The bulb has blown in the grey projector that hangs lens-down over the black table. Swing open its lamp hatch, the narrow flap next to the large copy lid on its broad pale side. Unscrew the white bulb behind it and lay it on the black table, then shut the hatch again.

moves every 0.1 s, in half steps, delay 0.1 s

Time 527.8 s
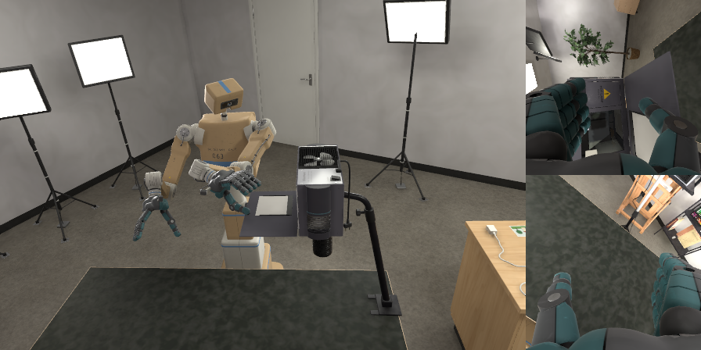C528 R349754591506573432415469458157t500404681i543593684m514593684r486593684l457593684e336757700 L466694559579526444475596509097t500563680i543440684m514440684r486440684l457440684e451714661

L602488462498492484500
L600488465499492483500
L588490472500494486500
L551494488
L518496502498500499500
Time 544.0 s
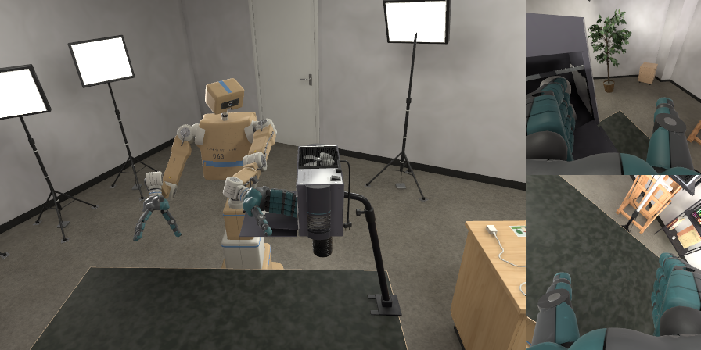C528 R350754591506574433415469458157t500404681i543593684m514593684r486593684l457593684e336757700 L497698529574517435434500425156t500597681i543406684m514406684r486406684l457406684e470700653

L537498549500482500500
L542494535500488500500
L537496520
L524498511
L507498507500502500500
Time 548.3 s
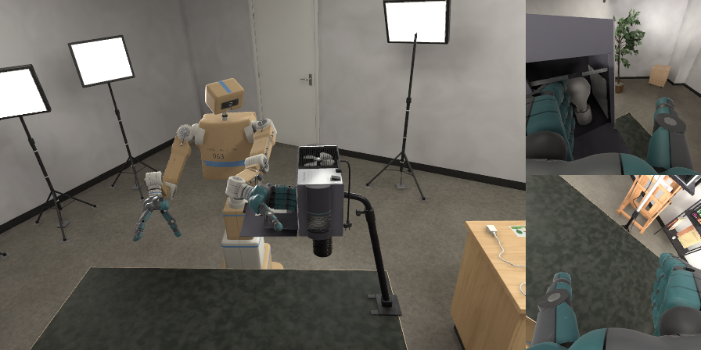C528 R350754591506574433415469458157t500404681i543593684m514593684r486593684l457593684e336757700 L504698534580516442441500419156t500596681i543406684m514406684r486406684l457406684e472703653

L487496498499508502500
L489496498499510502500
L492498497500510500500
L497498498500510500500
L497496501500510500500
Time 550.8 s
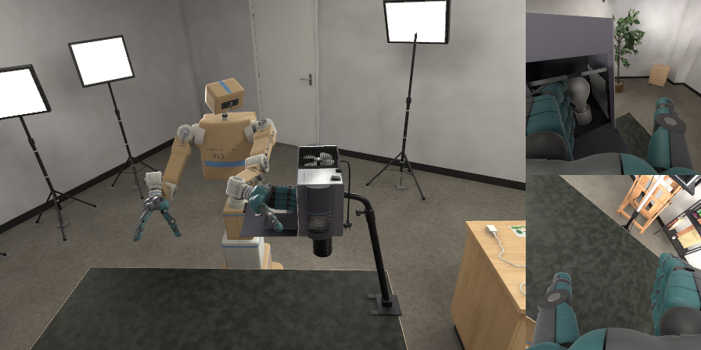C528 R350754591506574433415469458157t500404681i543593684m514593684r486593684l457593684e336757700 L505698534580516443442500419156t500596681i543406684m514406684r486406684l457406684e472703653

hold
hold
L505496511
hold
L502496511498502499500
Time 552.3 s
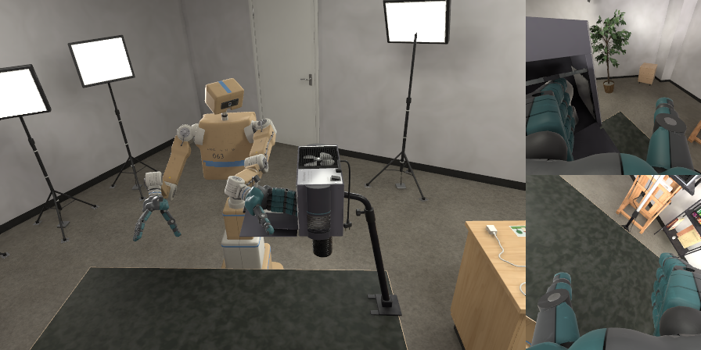C528 R350754591506574433415469458157t500404681i543593684m514593684r486593684l457593684e336757700 L499698529573516434433500426156t500596681i543406684m514406684r486406684l457406684e472703653

hold
hold
L508498513
L510498514
L512498515499500502500
L514496514
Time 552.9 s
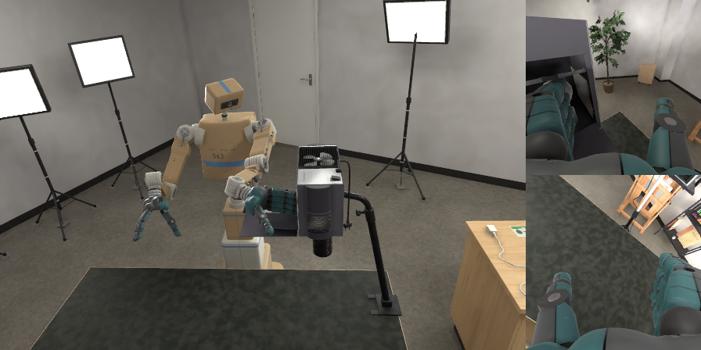C528 R349754591506574433415469458157t500404681i543593684m514593684r486593684l457593684e336757700 L499698529573516433432500426156t500596681i543407684m514407684r486407684l457407684e472704653

hold
L512498510500500500500
hold
hold
L501498513
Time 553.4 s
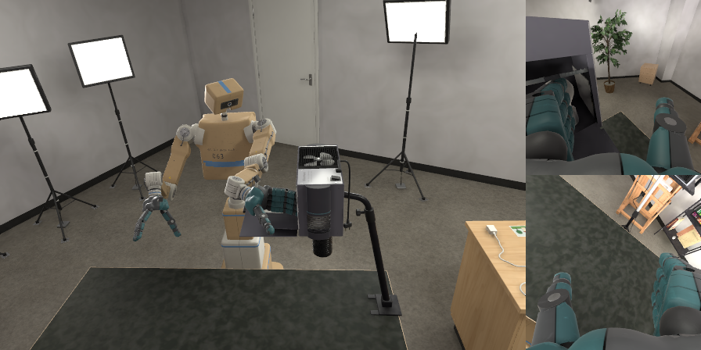C528 R349754591506574433415469458157t500404681i543593684m514593684r486593684l457593684e336757700 L499698529574516434434500425156t500596681i543407684m514407684r486407684l457407684e472703653

L492500516
L493502529500494500500
L501504542498484499500
L511500553498478499500
L517504557498476499500
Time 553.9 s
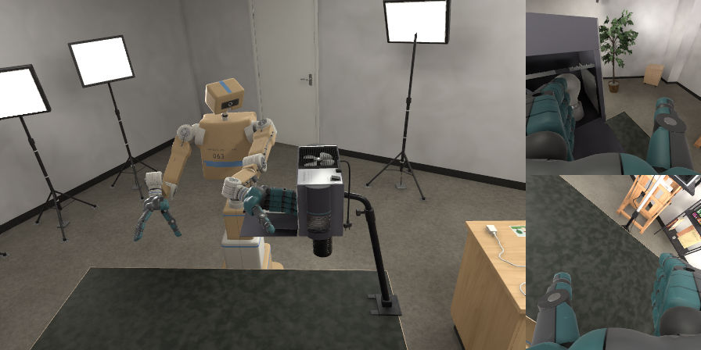C528 R350754591506574433415469458157t500404681i543593684m514593684r486593684l457593684e336757700 L499699533579516440439500420156t500597681i543407684m514407684r486407684l457407684e469702653

L516500544498484499500
L510498528
hold
hold
Lt500499500i500499500r500499500l500499500
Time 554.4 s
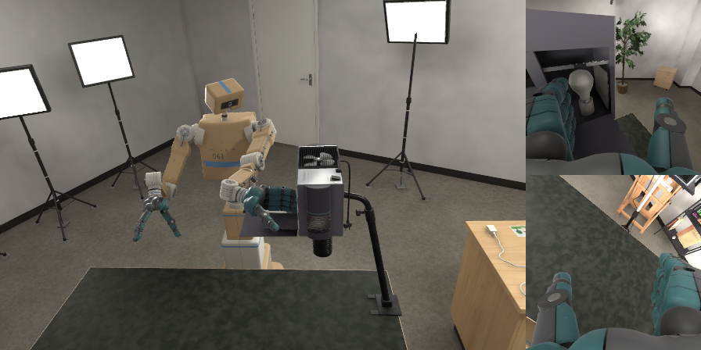C528 R349754591506574433415469458157t500404681i543593684m514593684r486593684l457593684e336757700 L500700537584515448447500415156t500597681i543408684m514408684r486408684l457408684e467700653

Lt500480508i500510504m500510504r500510504l500503501
Lt500436514i500533511m500533511r500533511l500530510
Lt500395503i500561512m500561512r500561512l500561512
Lt500377481i500563508m500563508r500563508l500562509
Lt500397468i500552501m500552501r500552501l500545502
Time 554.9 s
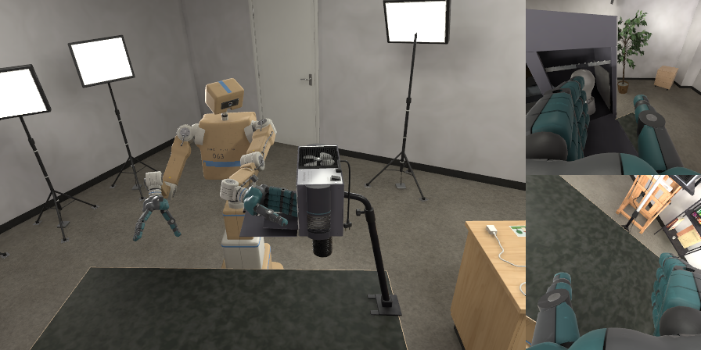C528 R350754591506574432415469458157t500404681i543593684m514593684r486593684l457593684e336757700 L500700538584515448447500415065t500538695i543447696m514447696r486447696l457447696e467700653

L505496518i500527499m500527499r500527499l500520500
Li500513499m500514498r500514498l500509499
Lm500513498r500513498l500513498
Lt500471482i500498500m500498500r500498500l500498500
hold
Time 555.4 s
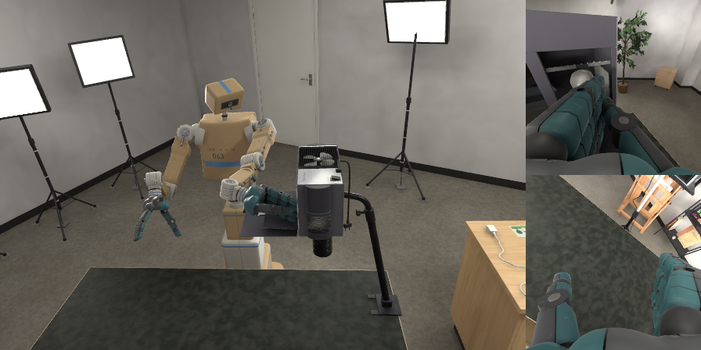C528 R350754591506574433415469458157t500404681i543593684m514593684r486593684l457593684e336757700 L500700538584515448447500415000t500485683i543473697m514472697r486472697l457473697e467700653

Li500498500m500498500r500498500l500498500
Li500498500m500498500r500498500l500498500
Li500498500m500498500r500498500l500498500
Li500497500m500497500r500497500l500497500
Li500497500m500497500r500497500l500497500
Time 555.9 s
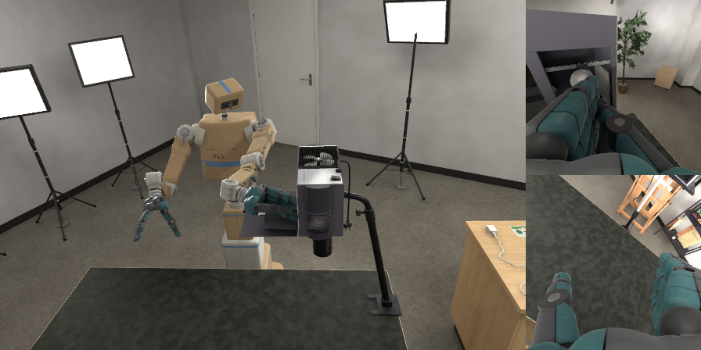C528 R350754591506574433415469458157t500404681i543593684m514593684r486593684l457593684e336757700 L500700538584515448447500415000t500475678i543461698m514461698r486461698l457461698e467700653

Li500497500m500497500r500497500l500497500
Li500497500m500497500r500497500l500497500
Li500498500m500498500r500498500l500498500
Li500498500m500498500r500498500l500498500
Li500498500m500498500r500498500l500498500
Li500498500m500498500r500498500l500498500
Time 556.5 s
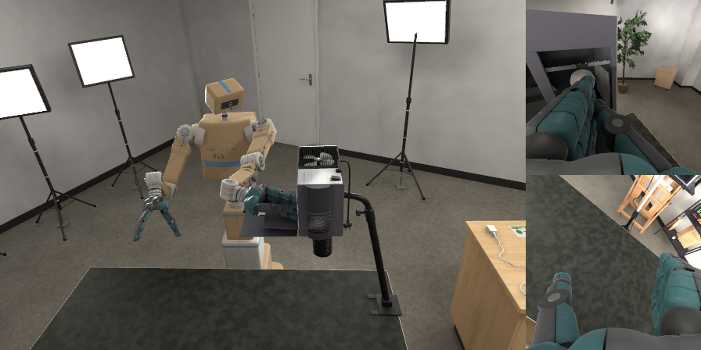C528 R350754591506574433415469458157t500404681i543593684m514593684r486593684l457593684e336757700 L500700538584515448447500415000t500470676i543452697m514452697r486452697l457452697e467700653

Li500498500m500498500r500498500l500498500
Li500498500m500498500r500498500l500498500
Li500498500m500498500r500498500l500498500
L507496519i500498500m500498500r500498500l500498500
Li500498500m500498500r500498500l500498500
Li500498500m500498500r500498500l500498500
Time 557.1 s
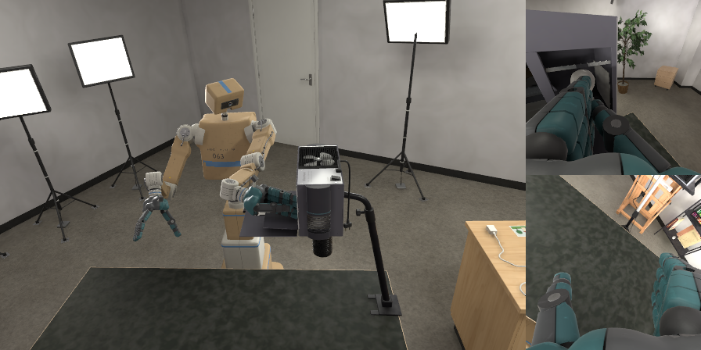C528 R350754591506574433415469458157t500404681i543593684m514593684r486593684l457593684e336757700 L500699538584515448447500415000t500467674i543447697m514447697r486447697l457447697e467701653

Li500498500m500498500r500498500l500498500
Li500498500m500498500r500498500l500498500
L502500511502504501500i500498500m500498500r500498500l500498500
L496504502502512504500i500498500m500498500r500498500l500498500
L496504502501514503500i500498500m500498500r500498500l500498500
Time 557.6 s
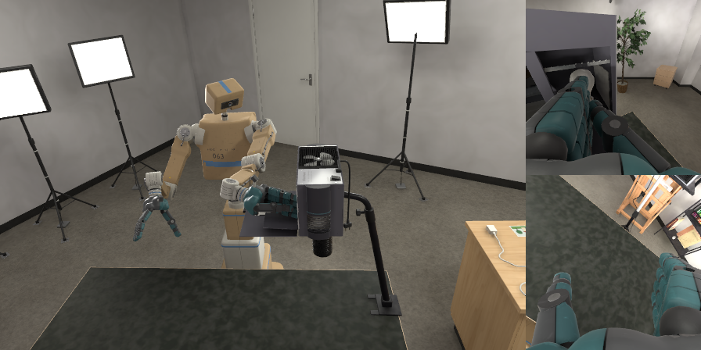C528 R350754591506574433415469458157t500404681i543593684m514593684r486593684l457593684e336757700 L500700538583516446446500416000t500464672i543442696m514442696r486442696l457442696e468702653

L501500506i500498500m500498500r500498500l500498500
Li500498500m500498500r500498500l500498500
Li500498500m500498500r500498500l500498500
Li500498500m500498500r500498500l500498500
Li500498500m500498500r500498500l500498500
Li500498500m500498500r500498500l500498500
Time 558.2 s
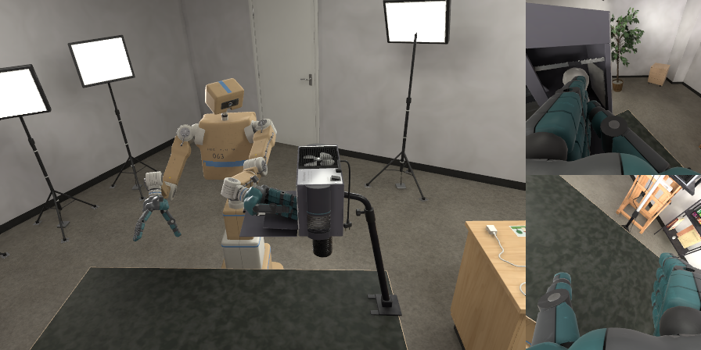C528 R350754591506574433415469458157t500404681i543593684m514593684r486593684l457593684e336757700 L499701537580517442442500419000t500461670i543437695m514437695r486437695l457437695e470708654

L502496508i500498500m500498500r500498500l500498500
Li500498500m500498500r500498500l500498500
Li500498499m500498499r500498499l500498499
Li500498499m500498499r500498499l500498499
Li500498499m500498499r500498499l500498499
hold
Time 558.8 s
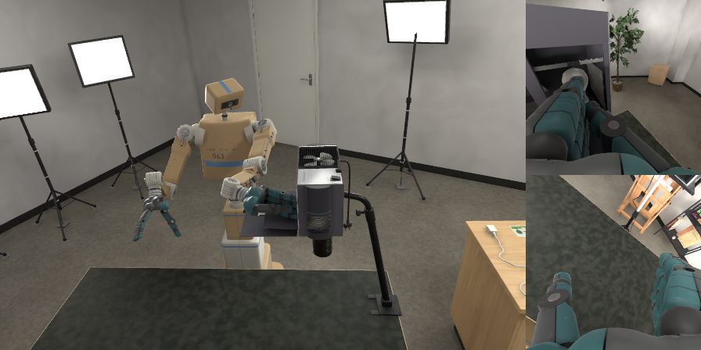C528 R350754591506574433415469458157t500404681i543593684m514593684r486593684l457593684e336757700 L499701536580517442442500419000t500460668i543434695m514434695r486434695l457434695e469706654

Li500499500m500499500l500499500
Li500497499m500496499r500497499l500496499
Lm500497499l500497499
hold
Li500499500m500499500r500499500l500499500
